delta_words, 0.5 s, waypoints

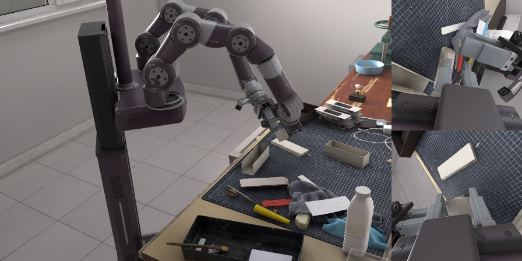R 300 706 1356, 13 75 65, 35 57 -74, 44. L 251 701 1383, 35 57 -74, 0 -79 -61, 20. Camera 858, -3 45 89, 100 7 0

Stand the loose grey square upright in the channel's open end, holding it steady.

R right 0 close 6 L right 8 down 14 near 20 tipaway 0 close 11
